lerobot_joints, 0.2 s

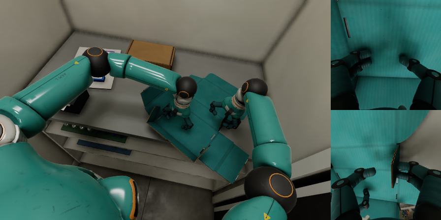R joints 96 29 -75 44 -81 81 -56, 625 -71 45, 1 17 -98, 0 -98 -17, 40, tips 0 -29 130, 12 28 131, -12 29 131. L joints 91 38 -76 85 -94 85 -24, 500 62 11, 0 1 -100, 0 -100 -1, 59, tips 0 37 136, 12 -38 138, -12 -38 139. Torso joints 471. Base. Camera 156 -113 667, 45 32 -83, 66 -75 7
{"right_j1.pos": 96.5, "right_j2.pos": 28.5, "right_j3.pos": -75.4, "right_j4.pos": 43.7, "right_j5.pos": -81.1, "right_j6.pos": 80.5, "right_j7.pos": -55.9, "right_grip.pos": 32, "right_thumb_x.pos": 0.0, "right_thumb_y.pos": -29.0, "right_thumb_z.pos": 129.8, "right_index_x.pos": 11.5, "right_index_y.pos": 28.4, "right_index_z.pos": 131.1, "right_middle_x.pos": -11.5, "right_middle_y.pos": 28.6, "right_middle_z.pos": 130.7, "left_j1.pos": 90.8, "left_j2.pos": 37.9, "left_j3.pos": -75.8, "left_j4.pos": 84.9, "left_j5.pos": -93.8, "left_j6.pos": 84.8, "left_j7.pos": -24.3, "left_grip.pos": 46, "left_thumb_x.pos": 0.0, "left_thumb_y.pos": 37.4, "left_thumb_z.pos": 136.3, "left_index_x.pos": 11.5, "left_index_y.pos": -38.2, "left_index_z.pos": 138.5, "left_middle_x.pos": -11.5, "left_middle_y.pos": -38.3, "left_middle_z.pos": 138.5, "t1.pos": 470.6, "forward.pos": 0.0, "left.pos": 0.0, "turn_left.pos": 0.0}

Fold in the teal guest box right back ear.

{"right_j1.pos": 98.7, "right_j2.pos": 19.9, "right_j3.pos": -77.8, "right_j4.pos": 33.7, "right_j5.pos": -82.9, "right_j6.pos": 82.0, "right_j7.pos": -56.5, "right_grip.pos": 31, "right_thumb_x.pos": 0.0, "right_thumb_y.pos": -28.9, "right_thumb_z.pos": 129.8, "right_index_x.pos": 11.5, "right_index_y.pos": 27.8, "right_index_z.pos": 130.9, "right_middle_x.pos": -11.5, "right_middle_y.pos": 28.0, "right_middle_z.pos": 130.5, "left_j1.pos": 90.1, "left_j2.pos": 37.2, "left_j3.pos": -76.8, "left_j4.pos": 83.9, "left_j5.pos": -94.6, "left_j6.pos": 84.4, "left_j7.pos": -24.6, "left_grip.pos": 52, "left_thumb_x.pos": 0.0, "left_thumb_y.pos": 42.9, "left_thumb_z.pos": 139.3, "left_index_x.pos": 11.5, "left_index_y.pos": -37.2, "left_index_z.pos": 138.5, "left_middle_x.pos": -11.5, "left_middle_y.pos": -40.1, "left_middle_z.pos": 140.5, "t1.pos": 469.4, "forward.pos": 0.0, "left.pos": 0.2, "turn_left.pos": 0.0}
